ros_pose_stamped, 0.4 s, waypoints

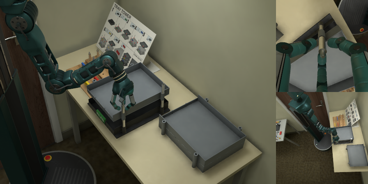R 450 3 191, -3 -2 -100, -90 45 1, 25, tips 0 -21 152, 18 11 153, -18 10 152. Base. Camera 634 -1141 1363, -7 73 -68, 99 10 0
pose: {position: {x: 0.4500, y: 0.0025, z: 0.1915}, orientation: {x: 0.526, y: -0.850, z: 0.001, w: 0.016}}
gripper: {position: 0.0250}
thumb: {thumb_x: 0.0000, thumb_y: -0.0206, thumb_z: 0.1521}
index: {index_x: 0.0183, index_y: 0.0105, index_z: 0.1529}
middle: {middle_x: -0.0179, middle_y: 0.0103, middle_z: 0.1521}
base: {forward: 0.0000, left: 0.0000, turn_left: 0.000}

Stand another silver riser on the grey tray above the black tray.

pose: {position: {x: 0.4442, y: 0.0219, z: 0.2311}, orientation: {x: 0.560, y: -0.828, z: 0.006, w: 0.023}}
gripper: {position: 0.0279}
thumb: {thumb_x: 0.0000, thumb_y: -0.0226, thumb_z: 0.1521}
index: {index_x: 0.0193, index_y: 0.0116, index_z: 0.1519}
middle: {middle_x: -0.0189, middle_y: 0.0113, middle_z: 0.1521}
base: {forward: -0.0002, left: 0.0000, turn_left: 0.000}
